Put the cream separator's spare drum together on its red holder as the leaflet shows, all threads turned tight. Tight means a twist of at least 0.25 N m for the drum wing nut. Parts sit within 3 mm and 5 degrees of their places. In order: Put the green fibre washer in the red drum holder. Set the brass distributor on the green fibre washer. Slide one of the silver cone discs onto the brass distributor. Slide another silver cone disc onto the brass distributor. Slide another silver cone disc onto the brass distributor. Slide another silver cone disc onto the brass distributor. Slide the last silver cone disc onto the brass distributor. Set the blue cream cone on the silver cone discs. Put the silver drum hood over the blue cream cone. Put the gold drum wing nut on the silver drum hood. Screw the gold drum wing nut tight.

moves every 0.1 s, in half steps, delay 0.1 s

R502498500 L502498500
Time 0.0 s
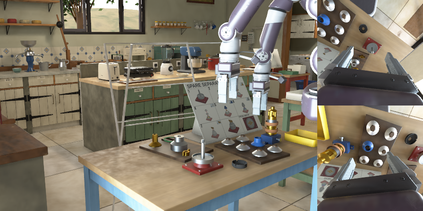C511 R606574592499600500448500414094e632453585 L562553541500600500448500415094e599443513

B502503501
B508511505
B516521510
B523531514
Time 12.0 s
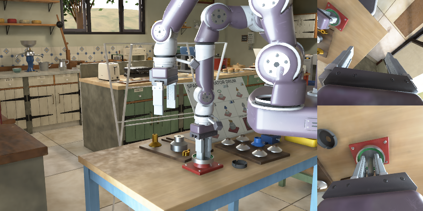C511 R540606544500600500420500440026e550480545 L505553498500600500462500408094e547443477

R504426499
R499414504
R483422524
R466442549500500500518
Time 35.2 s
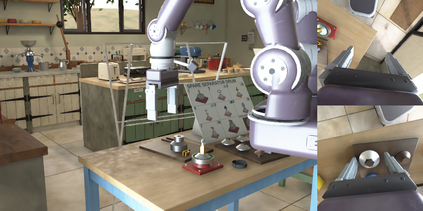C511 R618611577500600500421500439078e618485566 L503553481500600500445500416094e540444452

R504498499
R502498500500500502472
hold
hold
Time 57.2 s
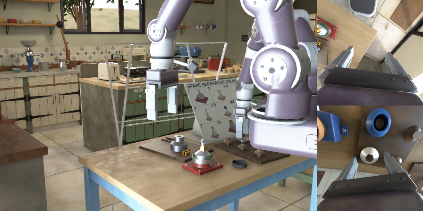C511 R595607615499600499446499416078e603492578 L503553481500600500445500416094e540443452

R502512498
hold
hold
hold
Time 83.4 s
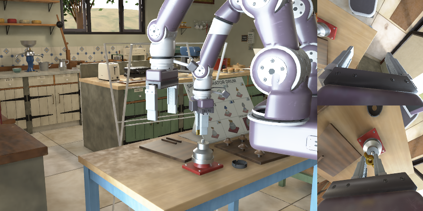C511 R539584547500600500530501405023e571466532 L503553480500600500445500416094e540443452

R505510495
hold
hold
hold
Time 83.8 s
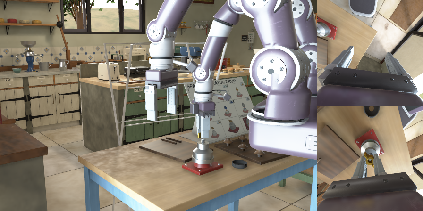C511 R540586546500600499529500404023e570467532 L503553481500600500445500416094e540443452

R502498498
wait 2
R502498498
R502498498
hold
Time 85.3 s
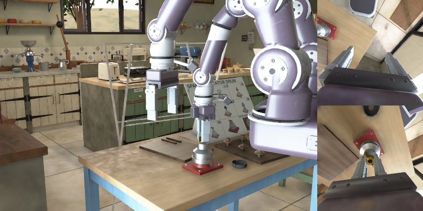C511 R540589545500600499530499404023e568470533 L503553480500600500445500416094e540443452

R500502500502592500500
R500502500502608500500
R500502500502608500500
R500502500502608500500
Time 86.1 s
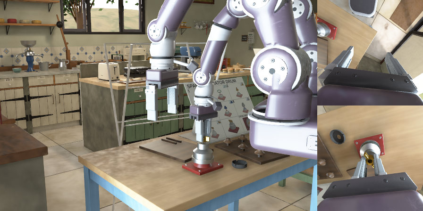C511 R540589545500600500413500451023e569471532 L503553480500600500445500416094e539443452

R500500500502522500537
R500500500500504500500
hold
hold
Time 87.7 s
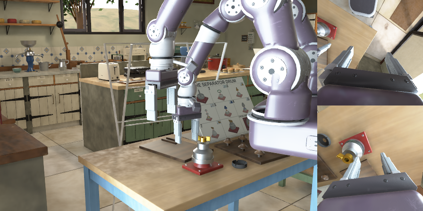C511 R524589545500600500414500450060e562475531 L503553481500600500445500416094e540443452

R554498529500476500500
R566498504500476502500
R573498467502476500500
R568498438502476500500
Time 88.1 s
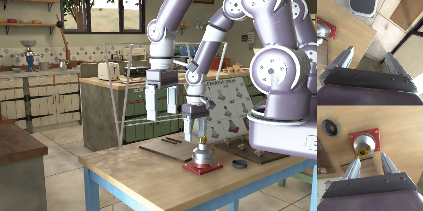C511 R537589546499600500424499434060e568471532 L503553481500600500445500416094e540443452

R539500428500476498500
R503500432500478498500
R476500446500478498500
R456500467498476500500
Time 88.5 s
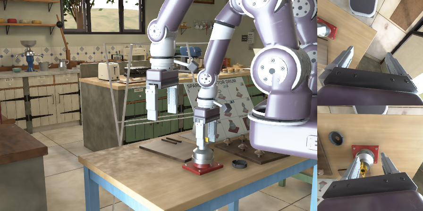C511 R541589533500600501436500424061e569469525 L503553481500600500445500416094e540443452

R437498502498476500500
R432498534498476500500
R458500550498476502500
R494500557500476502500
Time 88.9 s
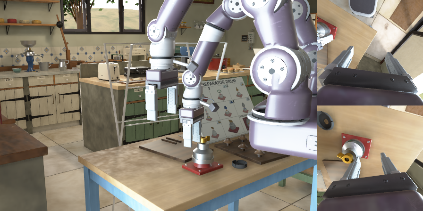C511 R528589535500600500451500413060e563472525 L503553480500600500445500416094e540443452

R528498551500476502500
R551498538500476502500
R578498509500476500500
R592498480502476500500
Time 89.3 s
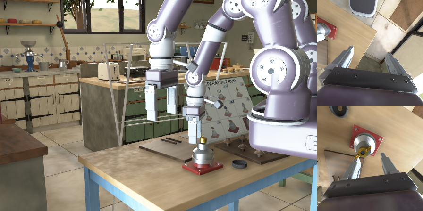C511 R537589544499600499470499405060e568471531 L503553481500600500445500416094e540443452

R572500457502478498500
R539498444500478498500
R507500441500476498500
R478500447500476500500
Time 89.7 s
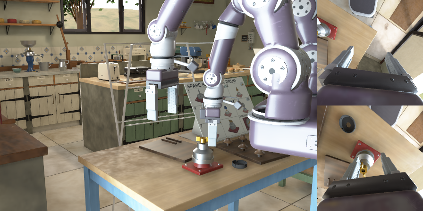C511 R547589535499600500485500401061e571468527 L503553481500600500445500416094e540443452

R446500467500476500500
R425500492498476500500
R437498520498476500500
R464498543498476500500
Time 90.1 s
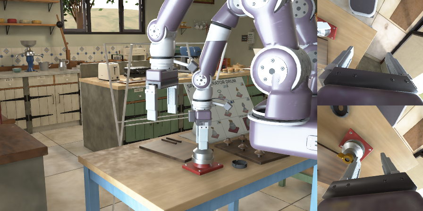C511 R535590530500600500504500400060e566470523 L503553480500600500445500416094e540443452

R496498556500476502500
R525500558500476502500
R560500548500476502500
R588498530500478500500
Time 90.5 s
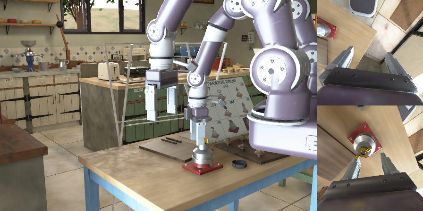C511 R536590542499600499522499402060e566472529 L503553480500600500445500416094e540443452

R584498500502478500500
R563500472502476500500
R538500451500476498500
R510498443500476498500
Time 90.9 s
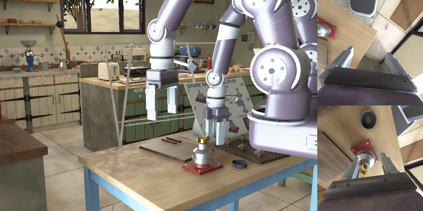C511 R551590540499600500539500408061e573468531 L503553481500600500445500416094e540443452

R469498441500476498500
R434500453500476500500
R424500498500476500500
R440500544498478500500
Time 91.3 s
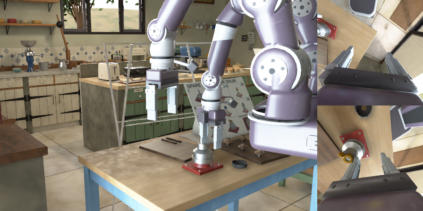C511 R543590530500600500555500417060e569468523 L503553480500600500445500416094e540443452

R490500568498486502500
R536498568
R528500545
R497504521
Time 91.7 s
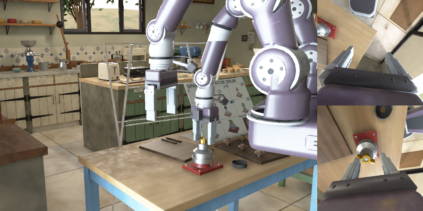C511 R542590544500600499562499422060e569470531 L503553481500600500445500416094e540443452

R487502507
R494500499
hold
hold
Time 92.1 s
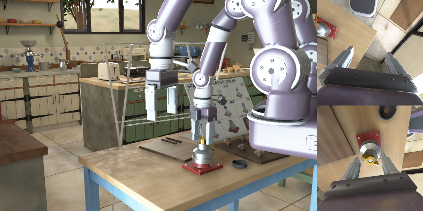C511 R539591545500600500562500421060e568472533 L503553481500600500445500416094e540443452

hold
hold
R502498500
R502498502
hold
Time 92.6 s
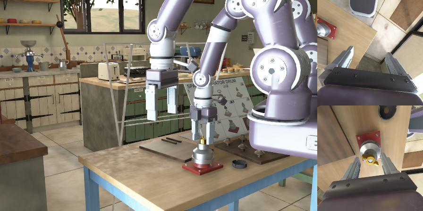C511 R540591545500600500562500421060e568471533 L503553481500600500445500416094e540443452

hold
hold
R502498498500500500460
R502498498500500500460
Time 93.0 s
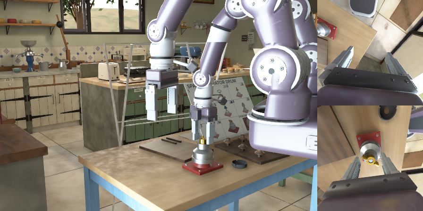C511 R540591546500600500562500421059e568471533 L503553481500600500445500416094e540443452

R502498500500500500471
hold
R500498502500520500500
R500500502500554500500
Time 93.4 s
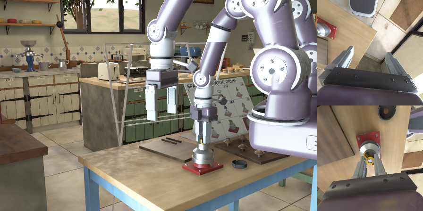C511 R540591545500600500557500418024e568471533 L503553480500600500445500416094e540443452

R500500502500578500490
R500500502500586500500
R500500502500568500500
R500500502500536500500
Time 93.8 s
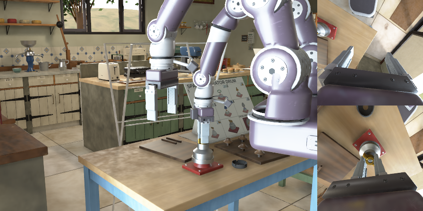C511 R540591545500600499511499401025e568471533 L503553480500600500445500416094e539443452

hold
hold
R500500502500508500535
hold
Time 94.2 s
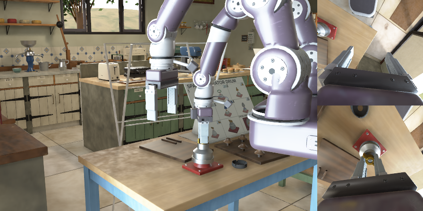C511 R540591545500600499504499400025e568471533 L503553480500600500445500416094e539443452

hold
hold
R503496497
R503478497
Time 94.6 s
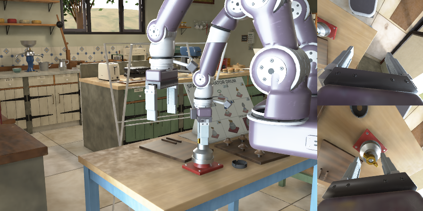C511 R540591546500600499501499400060e568472533 L503553481500600500445500416094e540443452

R502456500
R504434499
R512420499
R527422500
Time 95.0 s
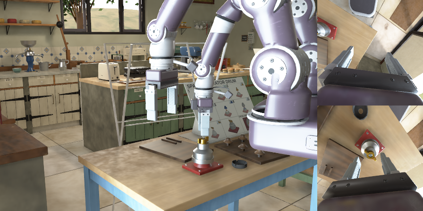C511 R541580545500600499501500400060e572465531 L503553481500600500445500416094e540443452

R539436500
R537456500
R529474500
R516490500
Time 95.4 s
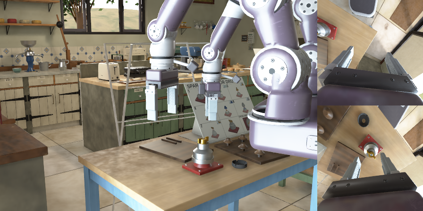C511 R547568545499600500501500400060e583455528 L503553480500600500445500416094e540443452

hold
hold
R502498498
hold
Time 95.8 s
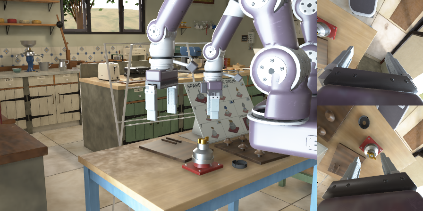C511 R548568546500600499501499400060e585454527 L503553481500600500445500416094e539443452

hold
hold
hold
hold
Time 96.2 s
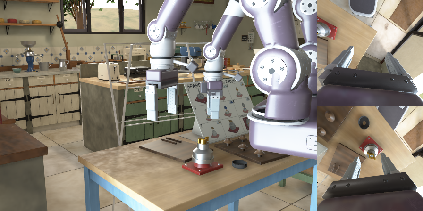C511 R549567546500600499501499400060e585454527 L503553481500600500445500416094e540443452

hold
hold
hold
hold
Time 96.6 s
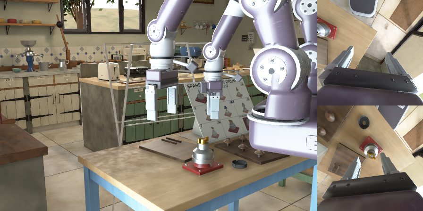C511 R549567546500600499501499400060e585454527 L503553481500600500445500416094e540443452

done
